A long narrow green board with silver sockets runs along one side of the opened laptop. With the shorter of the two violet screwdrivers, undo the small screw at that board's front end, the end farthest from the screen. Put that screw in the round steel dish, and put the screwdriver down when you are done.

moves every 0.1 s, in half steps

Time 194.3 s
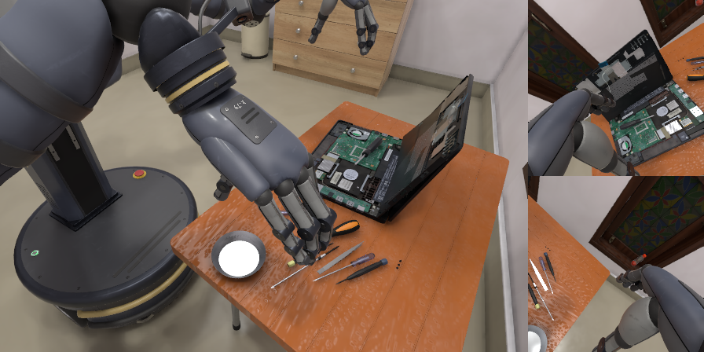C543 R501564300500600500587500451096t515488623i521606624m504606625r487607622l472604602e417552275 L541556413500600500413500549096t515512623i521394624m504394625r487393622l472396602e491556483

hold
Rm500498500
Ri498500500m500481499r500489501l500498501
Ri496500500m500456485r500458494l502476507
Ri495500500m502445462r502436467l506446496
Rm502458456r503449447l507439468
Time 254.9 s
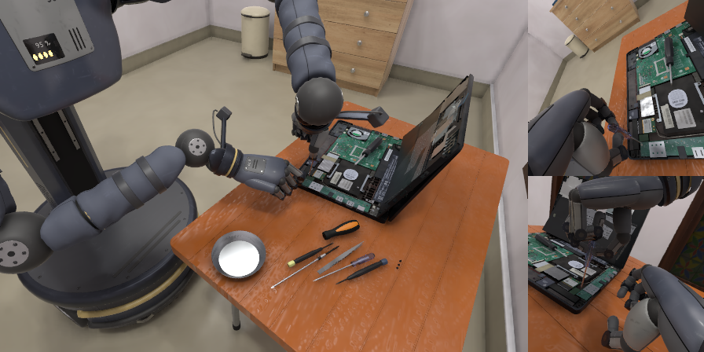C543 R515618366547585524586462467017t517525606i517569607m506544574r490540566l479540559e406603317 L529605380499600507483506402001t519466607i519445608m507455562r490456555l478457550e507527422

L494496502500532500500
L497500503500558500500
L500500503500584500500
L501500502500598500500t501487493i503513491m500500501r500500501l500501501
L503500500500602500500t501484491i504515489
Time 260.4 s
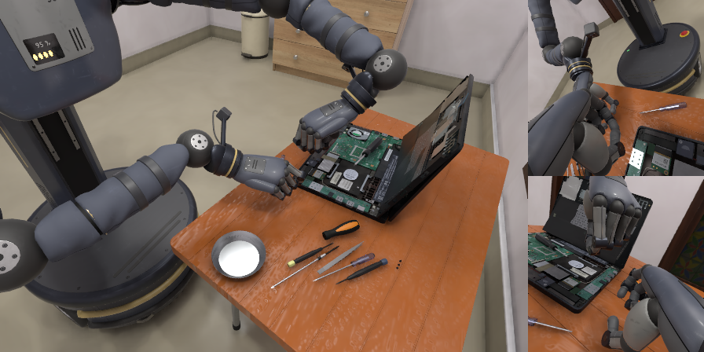C543 R515619366547585524586462467017t517525606i517569607m506544574r490540566l479540559e416590303 L528604379494600497597506522000t518460605i520450606m507456564r490458557l478459552e509539440

R494494508497498505500t500502500i500498500m500500501r499500500l500499500 L514454504500498500500t500509500i499487501m500501505r500502504l501502503
R490488516495498509500t501505498i501495498m500500499r500500499l500500499 L518442509500490500500t499517502i498479503m500502506r500502508l500501504
R487484521493498514500t500500501i500500501m500500501r500500501l500500501e525482505 L521440513502478499500i498481503m499501507l500501504
R485482526490498516500t500503499i500496499m500500499r500500499l501500500 L522458521503462500500i498490501m499499506
R482480528488498517500t500498501i500502501m500500501r500500501 L522476523503450500500t500503500i499498500m500499504r500500502e494482559
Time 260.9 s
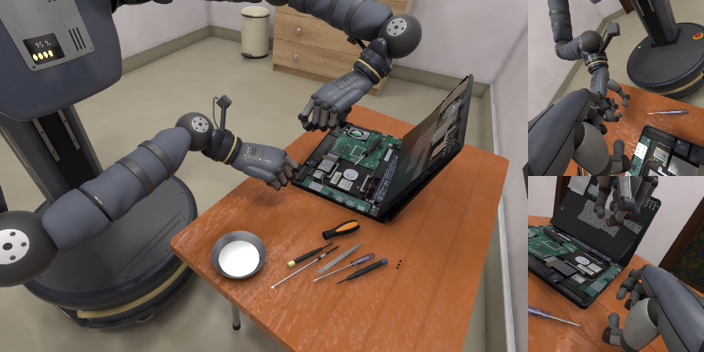C543 R511616370538590519590469470011t517529606i518566607m506543574r490540566l478539559e421586304 L533591382495600497592506538018t517476606i518429608m506457573r490460565l478461557e509534446

R481480531490496519500 L520486525502444499500t501500500l501500502e492486569
R484482531490496519500 L520484525502442499500t500499500i500501500e489490569
R491490530491498518500e520486515 L520484525502442499500t500499500i500501500e485490567
R498500533493498516500e532484533 L519486526502444499500l500500501e482488564
R510506534491498515500e541474534 L519486526503444500500t500499500l500500501e480488561
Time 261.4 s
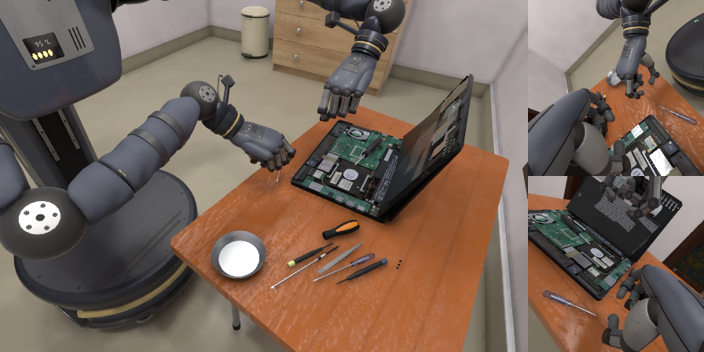C543 R507613379522597512595482475013t517527606i518567607m506544575r490540566l479539559e430582311 L539587389498600497559504580018t517476606i517430608m506457574r490460566l479461559e505530464

R515510537491498515500e544464534 L520486525503442500500i500501500e477488557
R516512536493498514500e542460535 L520486525502442499500t500499500e476488553
R516512536492498512500e539460538 L520486525502444499500e475486552
R516514536492498512500e531472544 L520486525502444499500
R518514534495498512500e524484551 L519486523503444500500
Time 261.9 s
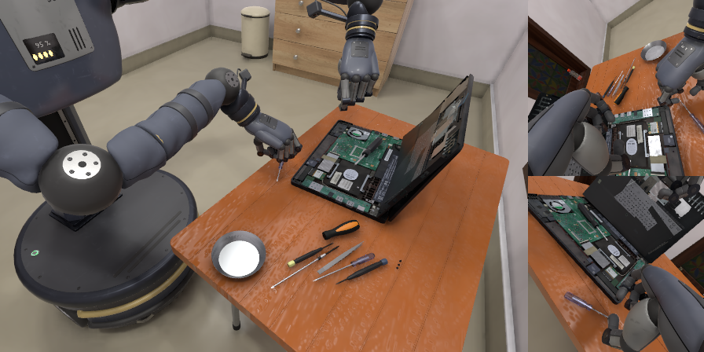C543 R511617388509600504597492478013t517527606i518567607m506544575r490540566l479539559e441572322 L545583396500600498509502600016t517475606i517431608m506457574r490460566l479461559e498527478

R517514533495498512500 L517488520503454500500
R513512528495498509500 L511490514502468499500
R509508521495498507500 L506496508502482499500
R506504513498498504500 L501498502
hold
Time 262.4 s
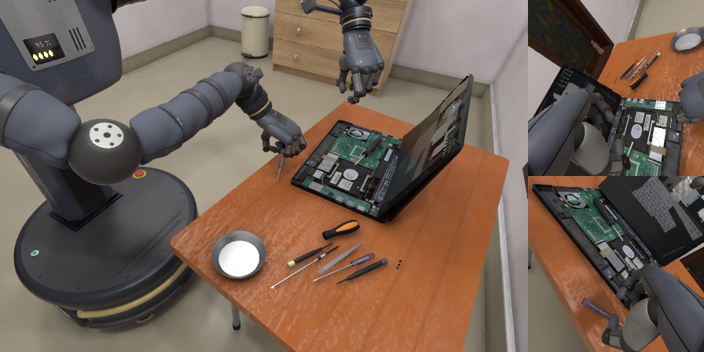C543 R514619395500600500598500480013t517527606i518567607m506544575r490540566l479539559e444570332 L548581399500600500482500598016t517475606i517431608m506457574r490460566l479461559e495525483

hold
hold
R497514500500502500500t500501500i500499500r500500499
R496528498t500505498i500495498m500500498r500500498l500500499
R494536499500502500500t500502500i500498500m500500499r500500499l500500501
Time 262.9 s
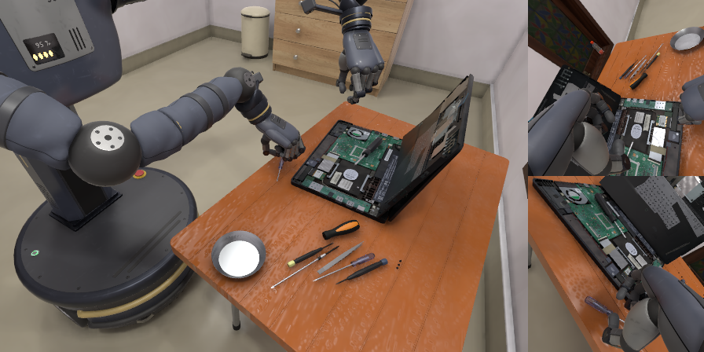C543 R514623395500600500598500479010t517529605i518565606m506544574r490540565l479539559e443571333 L548581399500600500482500598016t517475606i517431608m506457574r490460566l479461559e495525483

R494538499500502500500t500506498i500495498m500500498r500501498l500500499
R497532500t500498501i500501501m500500501r500500501l500500501e498504504
R499524498e503494500
R500516500
R498512501
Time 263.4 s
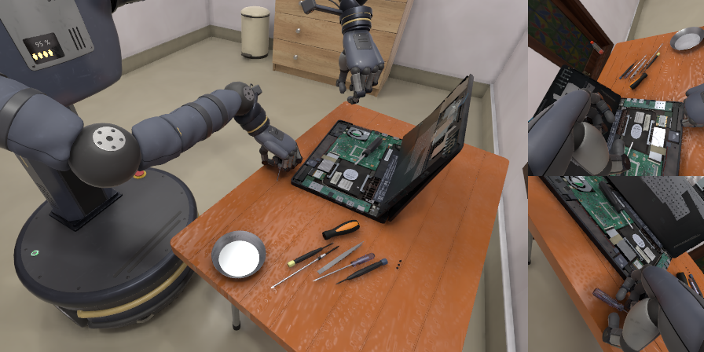C543 R513631395500600500598500479011t517528606i518565607m506543574r490540566l479539560e442573334 L548581399500600500482500598016t517475606i517431608m506457574r490460566l479461559e495525483

hold
hold
Rt500504500i500497501
Ri500496501
Rt500504500
Rt500503500i500495500
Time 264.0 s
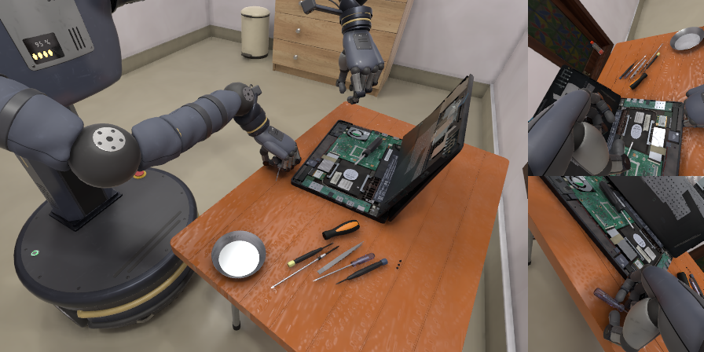C543 R513631395500600500598500479005t517532606i518562608m506543574r490540566l479539560e442573334 L548581399500600500482500598016t517475606i517431608m506457574r490460566l479461559e495525483

R499502498i501495500
Rt500502500
Rt500502500i500496500
Rt500499500i499500500
Rt500501499i500498499m500500498r500501498l500500498
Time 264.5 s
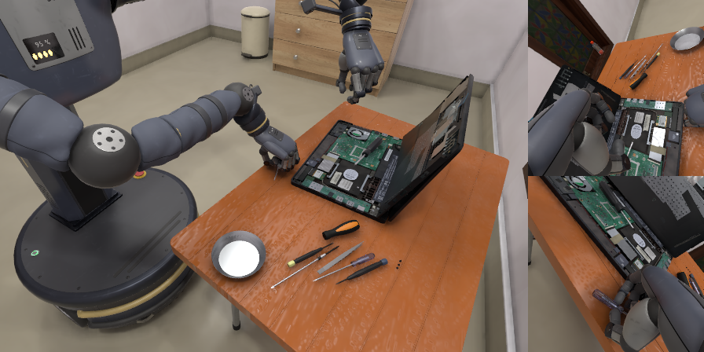C543 R513631395500600500598500479002t517534606i518558607m506543574r490540566l479539560e442573334 L548581399500600500482500598016t517475606i517431608m506457574r490460566l479461559e495525483

Rt501503498i501497498m500500497r500500497l501500497
Rm500500497
Rt501504498i501496499m500500497r500500497l501501497
Rm500500497r500500497
Rm500500497l500500498
